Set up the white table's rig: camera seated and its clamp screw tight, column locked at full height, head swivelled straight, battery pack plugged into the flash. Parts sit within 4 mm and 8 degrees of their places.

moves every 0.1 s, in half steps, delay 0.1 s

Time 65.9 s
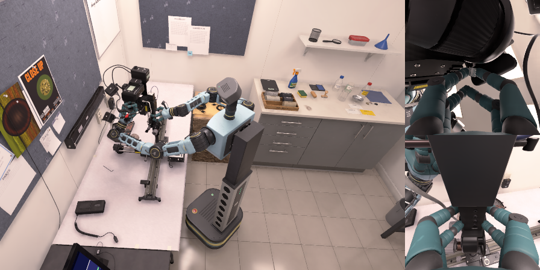C543 R439758568412543520522500597032t519476629i519525630m481524630r481476630e538739613 L408729557546430555429434476007t518511630i519488630m481490630r481497623e454768499

L502498499
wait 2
Lt500487494i500521489m500520489r500490494
Lt500501500i500501500m500499500r500499500
L502500499502500494500t500502500i500498500m500498500r500502500
L501506498508500486500t500503500i500498500m500498500r500503501
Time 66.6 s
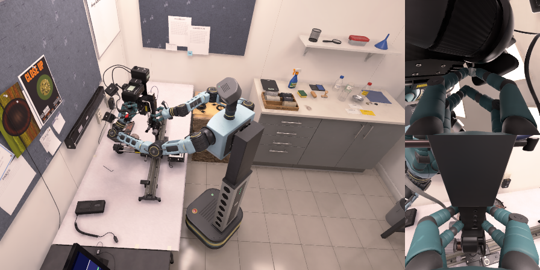C543 R439758568412543520522500597032t519476629i519525630m481524630r481476630e538739613 L408729557547432556430433477009t518512630i519487631m481487631r481497623e454768499

L501508498513500475500
L504508499519500468500m500500499
L506506500521500462500r500501500
L508504500524500459500i500499500m500499500r500509504
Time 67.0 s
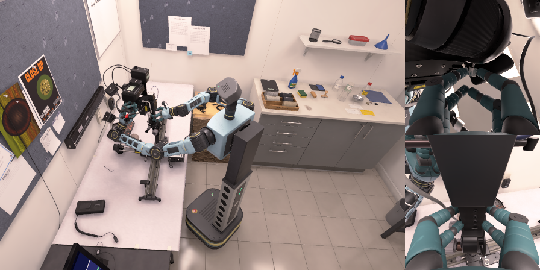C543 R439758568412543520522500597032t519476629i519525630m481524630r481476630e538739613 L408730557537422550421445472013t518514630i519485631m481486631r481499623e459776498

L508504500524500457500t500501501m500498500r500512506
L508502502525500455500t500502501r500513506
L508500502525500455500i500499500r500510504
L508498502524500457500r500507502
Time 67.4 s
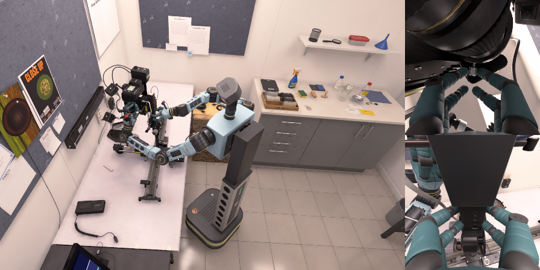C543 R439758568412543520523500597032t519476629i519525630m481524630r481476630e538739613 L408730557516409539410470467015t518516631i519484631m481484631r481510629e468787499

L508496502523500461500
L506496500520500464500r500503501
L506496500516500471500
hold
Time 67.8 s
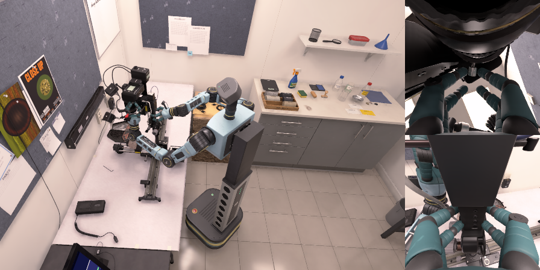C543 R439758568412543520522500597032t519476629i519525630m481524630r481476630e538739613 L408730557494404527407496464016t518516631i519484631m481484631r481516630e477793503

hold
hold
Lt501496500i500504500m500504500r500496500
hold
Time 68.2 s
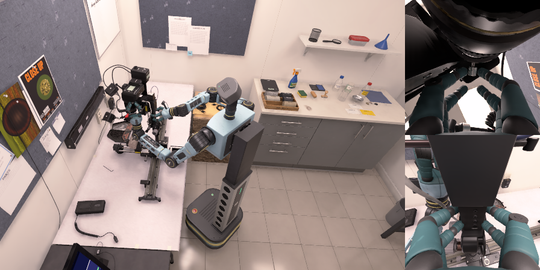C543 R439758568412543520522500597032t519476629i519525630m481524630r481476630e538739613 L408730557489404524407502464015t518516631i519484631m481484631r481516631e479794503

Lt500496500i500504500r500496500
Lt500499500i500501500m500501500r500499500
Rt499532486i501449462m501450463r501550461 Lt500486493i500522489m500523489r500480490
Lt500473484i500539473m500539473r500463474
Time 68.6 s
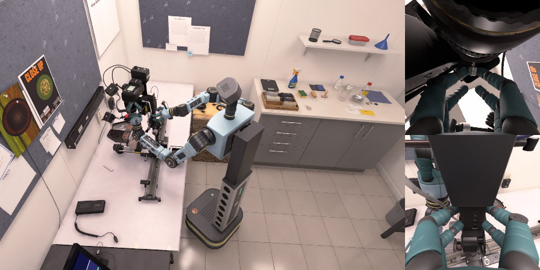C543 R439758568412543520522500597033t519476629i519525630m481524630r481476630e538739613 L408730557489403524407501464010t519513631i519487631m481485631r481510630e479794503

Lt500468478i500544463m500546462r500459465
Li500540467m500543465r500474477
L498498499497500503500t500469480i500539468r500480482
L498498499492500512500m500543466
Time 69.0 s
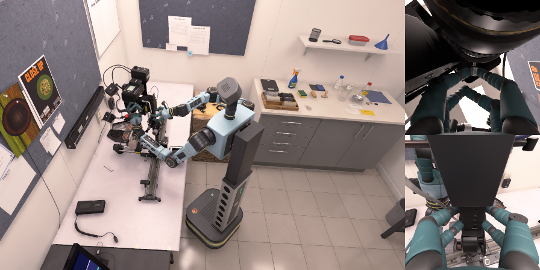C543 R439758568412543520522500597033t518476630i519524630m481524630r481476630e538739613 L409730557490403524407500464007t518513630i519490630m481487631r481494622e478794503

L498498499485502523500
L496496499481502532500
L497496497477502537500
L497496497476500541500
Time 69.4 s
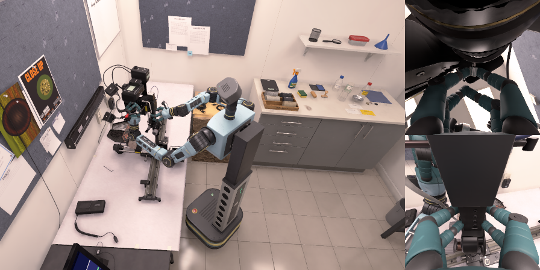C543 R439758568412543520523500597033t518476630i519524630m481524630r481476630e538739613 L408729557506406533408482465007t518512629i519489630m481489630r481495622e471789500

L499496498476500543500t500470480i500542464m500542464r500477479
L499496498475500545500i500543463r500475478
L500496500476500543500i500544461m500542463r500475477
L500496500476500543500t500475486i500540469m500537471r500480484
